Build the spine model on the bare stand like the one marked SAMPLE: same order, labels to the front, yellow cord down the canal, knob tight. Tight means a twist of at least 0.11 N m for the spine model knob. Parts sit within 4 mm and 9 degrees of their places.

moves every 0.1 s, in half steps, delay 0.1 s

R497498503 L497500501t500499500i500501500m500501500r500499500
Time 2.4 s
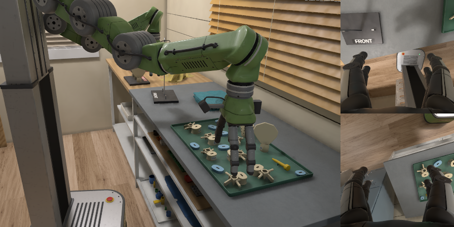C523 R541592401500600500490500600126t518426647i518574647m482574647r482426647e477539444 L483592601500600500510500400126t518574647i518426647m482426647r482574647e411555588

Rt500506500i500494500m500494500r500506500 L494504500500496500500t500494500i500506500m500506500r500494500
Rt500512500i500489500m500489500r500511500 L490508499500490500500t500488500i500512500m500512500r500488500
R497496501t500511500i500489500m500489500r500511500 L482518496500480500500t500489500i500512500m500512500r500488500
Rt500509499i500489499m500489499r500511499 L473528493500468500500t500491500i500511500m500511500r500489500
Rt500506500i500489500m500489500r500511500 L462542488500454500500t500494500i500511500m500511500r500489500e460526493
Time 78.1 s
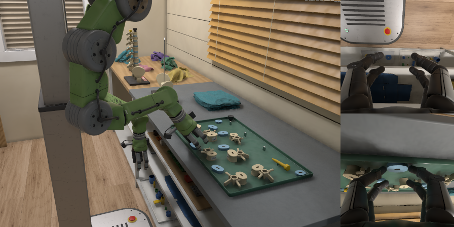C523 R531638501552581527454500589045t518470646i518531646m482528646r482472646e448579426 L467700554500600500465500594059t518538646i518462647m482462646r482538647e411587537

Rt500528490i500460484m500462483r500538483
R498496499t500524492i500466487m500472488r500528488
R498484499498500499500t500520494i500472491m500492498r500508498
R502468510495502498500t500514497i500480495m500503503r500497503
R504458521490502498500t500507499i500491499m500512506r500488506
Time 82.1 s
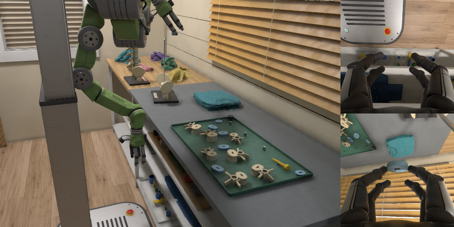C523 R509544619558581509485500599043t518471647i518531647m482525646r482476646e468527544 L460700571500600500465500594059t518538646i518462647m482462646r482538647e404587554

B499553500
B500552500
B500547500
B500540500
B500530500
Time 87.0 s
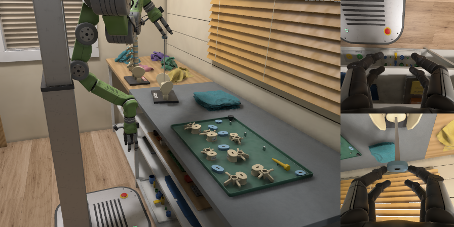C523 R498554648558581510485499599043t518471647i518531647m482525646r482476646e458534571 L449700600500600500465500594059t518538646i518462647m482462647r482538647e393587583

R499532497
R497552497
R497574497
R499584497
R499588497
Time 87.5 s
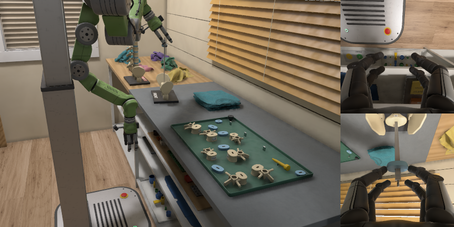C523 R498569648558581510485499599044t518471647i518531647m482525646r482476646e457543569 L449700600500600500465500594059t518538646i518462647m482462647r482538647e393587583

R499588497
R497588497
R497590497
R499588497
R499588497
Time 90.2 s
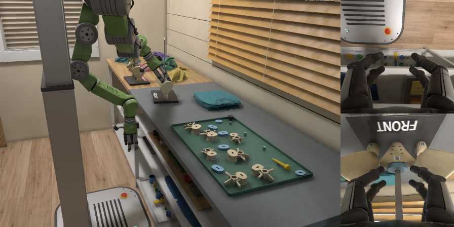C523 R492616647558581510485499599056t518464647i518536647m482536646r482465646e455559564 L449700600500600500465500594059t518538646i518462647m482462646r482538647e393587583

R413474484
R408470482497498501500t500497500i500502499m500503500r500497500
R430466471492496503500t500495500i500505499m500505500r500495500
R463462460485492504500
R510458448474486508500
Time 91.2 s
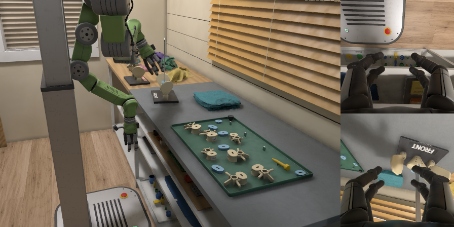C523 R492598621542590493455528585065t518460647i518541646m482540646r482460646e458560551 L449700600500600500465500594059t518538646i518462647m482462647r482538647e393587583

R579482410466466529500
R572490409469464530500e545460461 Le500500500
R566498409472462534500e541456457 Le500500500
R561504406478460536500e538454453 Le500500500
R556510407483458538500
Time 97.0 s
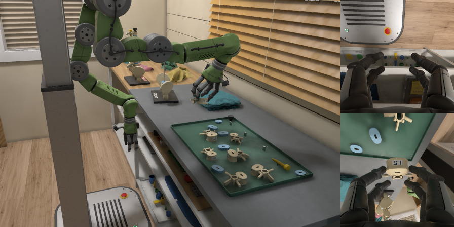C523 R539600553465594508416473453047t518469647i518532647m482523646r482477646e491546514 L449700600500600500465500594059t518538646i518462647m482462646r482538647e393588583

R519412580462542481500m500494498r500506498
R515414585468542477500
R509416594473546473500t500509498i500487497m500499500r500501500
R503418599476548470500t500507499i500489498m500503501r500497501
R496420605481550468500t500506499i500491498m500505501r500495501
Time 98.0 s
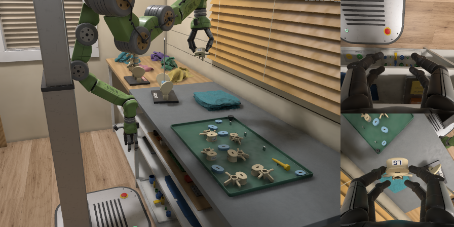C523 R538561604514598486411518541047t518469647i518532647m482523645r482477645e489524551 L449700600500600500465500594059t518538646i518462647m482462646r482538647e393588583

R447446597518548464500t500515496i500477494m500487496r500513496
R440450592521546466500t500513497i500480495m500493498r500507498
R434456587524544469500t500510498i500484497m500501501r500499501e448494549
R427460582530542472500t500508499i500487498m500507503r500493503
R423464576534542473500t500507499i500489498m500509503r500491503
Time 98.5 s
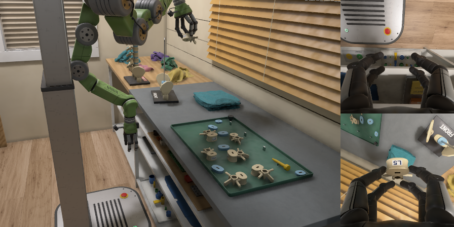C523 R520547631540592495448527581047t518469647i518532647m482517644r482483644e476521566 L449700600500600500465500594059t518538646i518462647m482462647r482538647e393588583

R420470568535540476500t500506499i500491498m500508502r500492502
R422472560536536478500t500505499i500492499m500506501r500494501
R426478550535532480500i500493499m500504501r500496501
R435484539531526485500t500504499m500503501r500497501
R444490528526520490500t500506499i500490498m500499500r500501500
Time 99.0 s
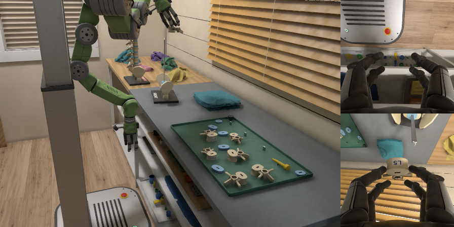C523 R503542645554584505477510597048t518469647i518533647m482525646r482476646e462524574 L449700600500600500465500594059t518538646i518462647m482462647r482538647e393588583

R460496517520514494500t500508498i500488497m500496499r500503499
R474504510513510495500t500509498i500487497m500495498r500505498
R488508503
R494510499503502499500t500508499i500489498m500499500r500501500
R497510497t500507499m500501501r500499501
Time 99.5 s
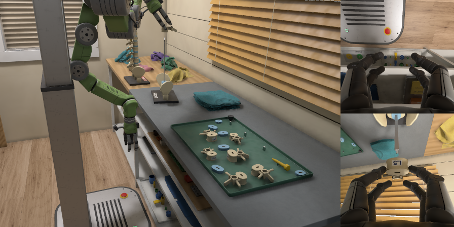C523 R497543649558581509485500599047t518469647i518532647m482520645r482480644e457528574 L449700600500600500465500594059t518538646i518462647m482462647r482538647e393588583

R499506497i500490498m500502501r500498501
Rt500506499i500492499m500503501r500497501
Rt500505499i500493499m500503501r500497501
Rm500504501r500496501
Rt500504499i500494499
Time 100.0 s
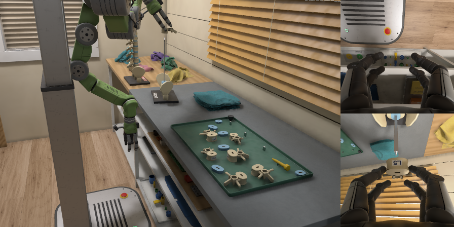C523 R497544649558581509485500599048t518469647i518532647m482525646r482476646e457528574 L449700600500600500465500594059t518538646i518462647m482462646r482538647e393588583

hold
Rt500506499i500492499m500499500r500501500
Rt500509498i500488497m500495498r500505498
Rt500511498i500485497m500492498r500508498
Rt500510498i500486497m500494498r500506498
Rt500508498i500488498m500499500r500502500
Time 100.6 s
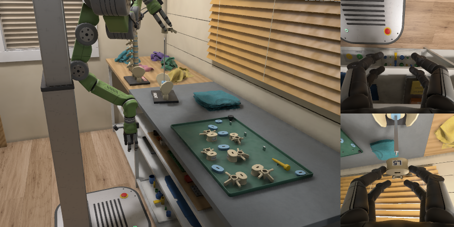C523 R497544649558581509485500599047t518469647i518532647m482519645r482481645e457528574 L449700600500600500465500594059t518538646i518462647m482462646r482538647e393588583

Rt500507499i500490498m500503501r500497501
Rt500505499i500491498m500505501r500495501
R498498495i500492499m500505501r500495501
R499498493t500504499i500493499m500504501r500496501
hold
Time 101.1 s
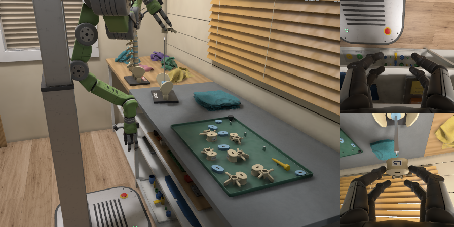C523 R497544648558581509485500599048t518469647i518532647m482525646r482476646e457529574 L449700600500600500465500594059t518538646i518462647m482462646r482538647e393588583

Rt500507499i500490498m500498500r500502500
Rt500509498i500487497m500495498r500505498
Rt500510498i500486497m500494498r500506498
R497504497501500498500t500508498i500488497m500497499r500503499
R495512496501500492500t500507499i500490498m500501501r500499501
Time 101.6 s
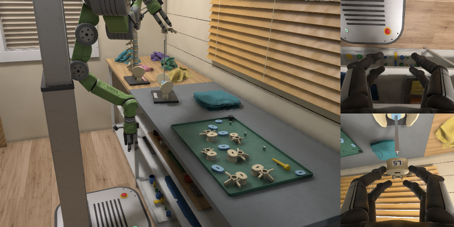C523 R497545648559580509485500599047t518469647i518532647m482520645r482481644e457529574 L449700600500600500465500594059t518538646i518462647m482462646r482538647e393588583

R493522495502500490500t500506498i500491498m500504501r500496501
R493528495501500492500t500505499i500492499m500505501r500495501
R495524496501500494500i500493499
R497514497t500506499i500491498m500501500r500499500
R499506497t500510498i500486497m500494499r500506499
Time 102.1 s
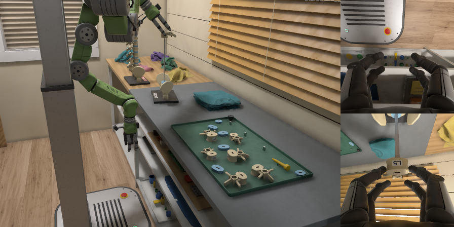C523 R496550648564577510485500599047t518469647i518532647m482524646r482476646e455536572 L449700600500600500465500594059t518538646i518462647m482462646r482538647e393588583

R499502497t500514497i500480495m500489497r500511497
Ri500479495m500489497r500511497
Rt500512497i500483496m500496499r500504499
Rt500509498i500486497m500503501r500497501
Rt500507499i500489498m500507502r500493502
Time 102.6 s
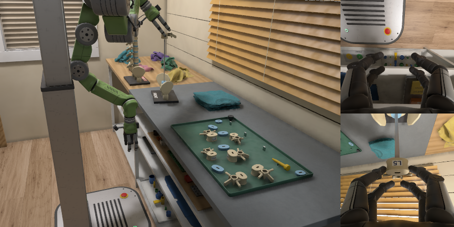C523 R496550648564577510485500599046t518470647i518532647m482516644r482484644e455536572 L449700600500600500465500594059t518538646i518462647m482462646r482538647e393588583

Rt500506499i500491498m500508502r500492502
Rt500505499i500492499m500507502r500493502
Ri500493499m500505501r500495501
R499502497t500504499i500494499m500504501r500496501
R499506497t500505499i500493499m500502500r500498500
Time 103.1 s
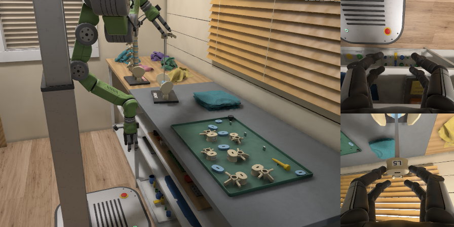C523 R496551648564577510485500599047t518469647i518532647m482525646r482476646e455536572 L449700600500600500465500594059t518538646i518462647m482462646r482538647e393588583

R499520497t500507498i500489498m500498499r500502499
R499540497t500510498i500485497m500493498r500507498
R499560497t500512497i500483496m500491498r500509498
R499574497i500482495m500492498r500508498
R497582497t500510498i500485497m500497500r500503500
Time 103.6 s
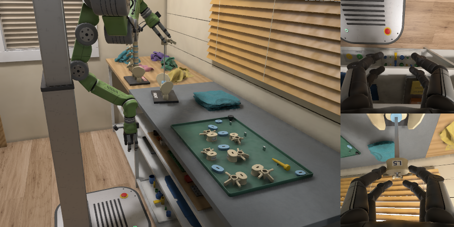C523 R496565648564577510485500599046t518469647i518532647m482517644r482484644e455543570 L449700600500600500465500594059t518538646i518462647m482462647r482538647e393588583

R497584497t500508499i500488498m500503501r500497501
R499586497t500507499i500490498m500506502r500494502
R499586497t500506499i500492499m500507502r500493502
R500586496t500505499i500493499m500506501r500494501
R500584496
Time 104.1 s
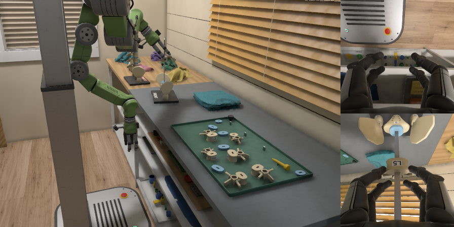C523 R496586648564577509485500599047t518469647i518532647m482523646r482477646e455554567 L449700600500600500465500594059t518538646i518462647m482462646r482538647e393588583

R499584497t500504499i500494499m500503500r500497500
R499584497t500505499i500493499m500501500r500499500
R499578497t500508498i500489497m500497499r500503499
R499568497t500511497i500484496m500492498r500508498
R497548497t500512497i500483496m500491498r500509498
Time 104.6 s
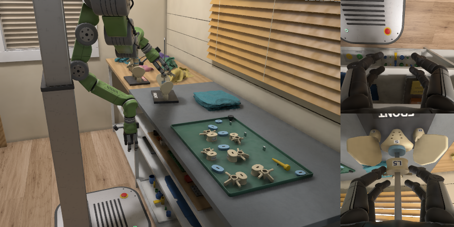C523 R496608648564576509485500599047t518469647i518532647m482523645r482478645e455558565 L449700600500600500465500594059t518538646i518462647m482462647r482538647e393588583

R497526497
R499510497t500505499i500492499m500499500r500501500
Rt500499500i500500501m500505501r500495501
R499500497i500501500m500506501r500494501
Rt500498500i500502500m500506501r500494501
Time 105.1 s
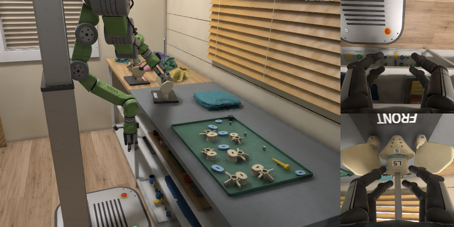C523 R496612648564577510485500599049t518468647i518533647m482521645r482480645e455559565 L449700600500600500465500594059t518538646i518462647m482462647r482538647e393588583

Rt500498500i500502499m500505500r500495500
Rt500497500i500503500m500505500r500495500
Rt500492500i500508500m500513501r500487501
Rt500495500i500505500m500513502r500487502
Ri500502499r500489501
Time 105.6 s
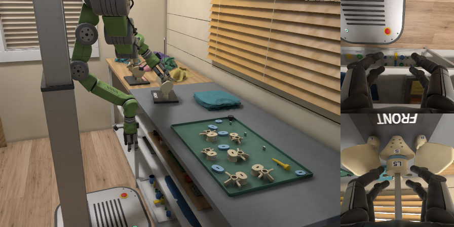C523 R496612648564577510485500599063t518461647i518540647m482535646r482466646e455559565 L449700600500600500465500594059t518538646i518462647m482462647r482538647e393588583

hold
Ri500499500m500502500r500497500
hold
hold
R486496496m500501500
R470494493
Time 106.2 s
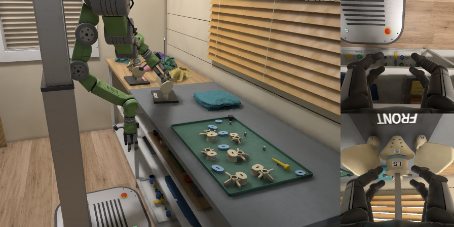C523 R495612648563577510485500599061t518461647i518539647m482538647r482462646e454559565 L449700600500600500465500594059t518538646i518462647m482462647r482538647e393588583

R448492490
R428488486
R407484483
R402484479500502500500t500501500i500498500m500498500r500502500
R425484467500506500500i500499500m500499500r500501500
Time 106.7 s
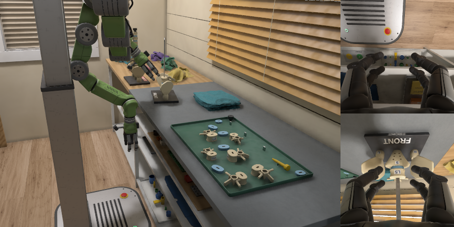C523 R475609645563577510485499599061t518461647i518538647m482538647r482462646e445561562 L449700600500600500465500594059t518538646i518462647m482462646r482538647e393588583

R459484454499510502500
R506486437499514502500
R545488422499518502500
R575488408497524501500
R589488401498528499500
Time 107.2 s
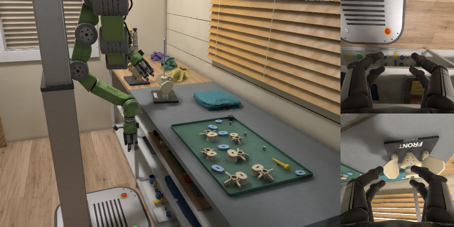C523 R478605627563578502498499600060t518462647i518538647m482538647r482463646e448570550 L449700600500600500465500594059t518538646i518462647m482462647r482538647e393588583

R592490398498528499500
R589492395498530499500e537516444 Le500498500
R586494393497532501500
R585496391497534501500
R582498387498536499500
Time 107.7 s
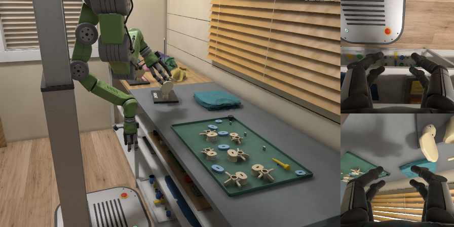C523 R503604597560579484527499596060t518462647i518538647m482538647r482463646e457576535 L449700600500600500465500594059t518538646i518462647m482462646r482538647e393588583

R580500387498538499500
R577502383498542499500
R575506384499544502500
R573510383499546502500e520488459 Le502500501
R574514382498548499500e520480463 Le501500503
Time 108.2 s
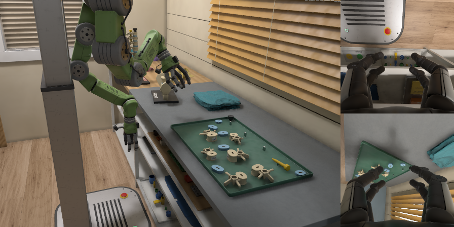C523 R521605570550580466557499582060t518462647i518538647m482538647r482463646e463577522 L449700600500600500465500594059t518538646i518462647m482462646r482538647e393587583

R570518380498552499500e520484469
R569520382500554500500e526494476
R567524381500556500500e531494483 Le502500501
R566528383500556500500e536496487
R564530379500558500500e542498488
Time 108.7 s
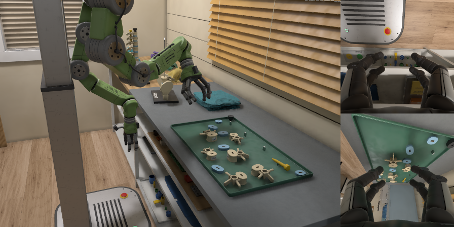C523 R540612536524580446591500541060t518462647i518538647m482538647r482463646e470574516 L449700600500600500465500594059t518538646i518462647m482462647r482538647e394587583

R560530378500558500500e547500488
R554532375500558500500
R549532373500558500500
R539530371499558497500
R527528368499556497500
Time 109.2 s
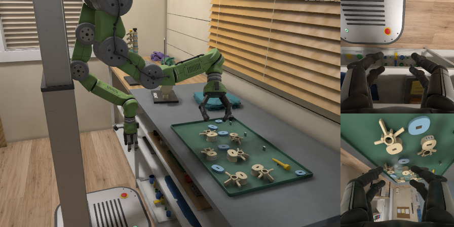C523 R551619507496581441600501494060t518462647i518538647m482538647r482463646e484575512 L449700600500600500465500594059t518538646i518462647m482462647r482538647e393588583

R515526367501554498500
R502524370501552498500
R492520379498548499500
R484516392498544499500
R477510412500536500500
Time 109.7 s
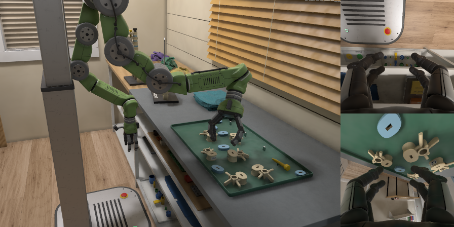C523 R551626475471581449587500450060t518462647i518538647m482538647r482463646e493575501 L449700600500600500465500594059t518538646i518462647m482462646r482538647e393588583

R472506424500530500500
R472506440498524499500
R474506449498520499500
R477508462498516499500
R482510470500514500500
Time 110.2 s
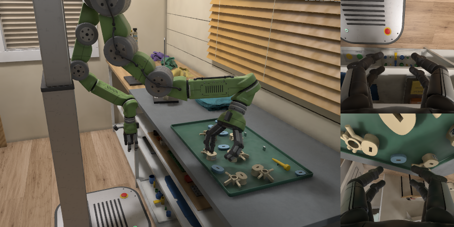C523 R544628459460581457573500432060t518462647i518538647m482538647r482463646e493576494 L449700600500600500465500594059t518538646i518462647m482462647r482538647e393588583

R488510482500508500500
R493508491
hold
hold
hold
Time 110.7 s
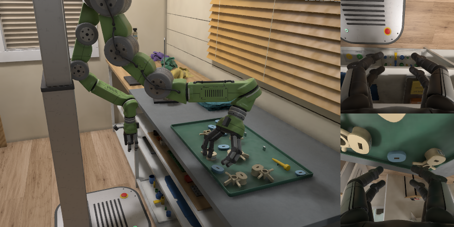C523 R543630457459581458571500430060t518462647i518538647m482538647r482463646e493576493 L449700600500600500465500594059t518538646i518462647m482462646r482538647e393588583

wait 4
R498500504
hold
hold
hold
R497508501500502500500
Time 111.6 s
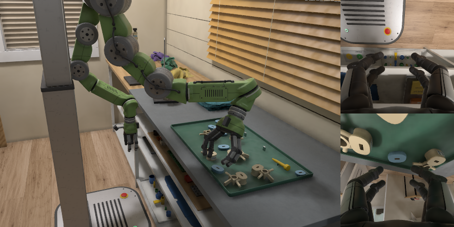C523 R543630458459581458571500430060t518462647i518538647m482538647r482463646e493576493 L449700600500600500465500594059t518538646i518462647m482462647r482538647e393588583

R496518500
R496532498501502498500
R498538499t500503500i500497500m500497500r500503500
R498532499t500505500i500495500m500495500r500505500
R497520501t500505500i500495500m500495500
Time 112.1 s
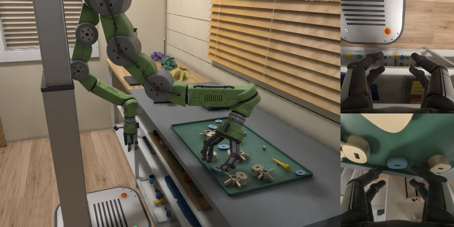C523 R543638458458581459570500429055t518464647i518536647m482536647r482465647e493579493 L449700600500600500465500594059t518538646i518462647m482462646r482538647e393588583

Rt500506500i500495500m500495500r500505500
R495506502500500500500t500506500i500495500m500495500r500505500
Rm500495500r500505500
Ri500495500
Ri500498500
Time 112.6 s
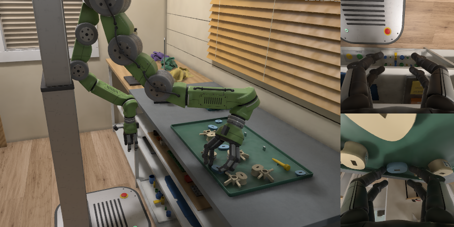C523 R543638458459581458570499429048t518469647i518533647m482529647r482471647e493579493 L449700600500600500465500594059t518538646i518462647m482462646r482538647e393588583

Rt501514496i500481495m500482495r500517495
R496504500t501524492i500468489m500469488r500530489
R496494500
R497480501t500517495i500477494m500490497r500510497
R500458511500494500500t500511498i500484497m500507504r500494504
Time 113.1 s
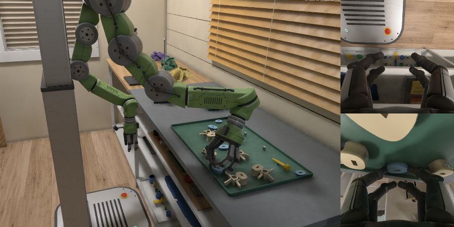C523 R543638458458581459570500429040t519473646i518529646m482505639r482494639e493579493 L449700600500600500465500594059t518538646i518462647m482462647r482538647e393588583

R501440527501486498500t500504500i500495500m500516506r500484506e487482514 Le502500501
R506428551503476499500t500501500i500499500m500518506r500482506e481474522 Le503500499
R510422572502466501500e478462530 Le501500503
R514422593502456501500e473450536 Le501500498
R515422607503448499500e470440539 Le500500500
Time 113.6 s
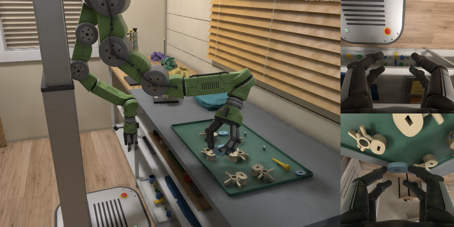C523 R545621470469582452584500445044t518472647i518531647m482523646r482476646e487571500 L449700600500600500465500594059t518538646i518462647m482462646r482538647e393587583

R514424613504446500500e473438536 Le500500500
R513426615504446502500e478442534 Le501500498
R511428614504446502500e483452534 Le500500500
R511430616504446502500e486460533
R507432619502448501500e490462533 Le504496502
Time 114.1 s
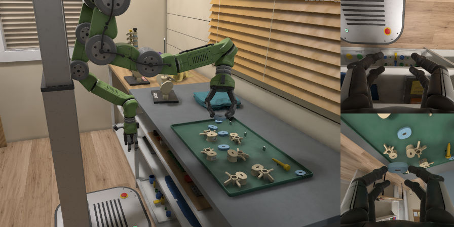C523 R550600502498584446600500497044t518472647i518532647m482525647r482475647e480558509 L449700600500600500465500594059t518538646i518462647m482462647r482538647e394587583

R504434620502450501500e494466534 Le502500501
R500438620502450501500
R498438619502452501500
R493440621502452501500
R488442622503454499500
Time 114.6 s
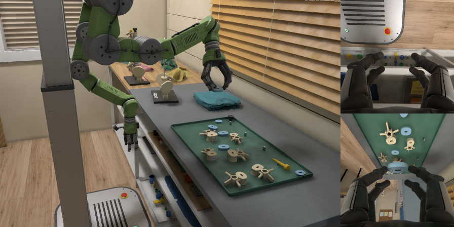C523 R551585531520584450593500537044t518472647i518532647m482525647r482475647e479549519 L449700600500600500465500594059t518538646i518462647m482462646r482538647e394587583

R483446619503456499500
R480448620500456500500
R473450621500456500500
R469452622503458499500
R463454619503458499500e489470550 Le500502500
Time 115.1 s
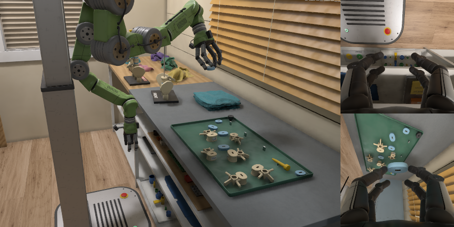C523 R547571564538584461571500571044t518472647i518532647m482525647r482475647e478543532 L449700600500600500465500594059t518538646i518462647m482462647r482538647e394587583

R460454618501460498500e488468552
R454456615501462498500e484468552
R450458615501462498500e481470553 Le504498502
R444460613501462498500e480476555
R439462611501462498500e479478554
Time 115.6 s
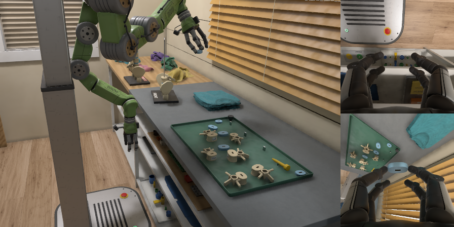C523 R534559599551583478539500592044t518472647i518532647m482525647r482475647e474534546 L449700600500600500465500594059t518538646i518462647m482462647r482538647e394587583

R435464609501464498500e472476553
R432466606503466499500e470474553
R432468597503468497500e470476548
R436472586502470496500e470478544
R444476569501476498500e473480536
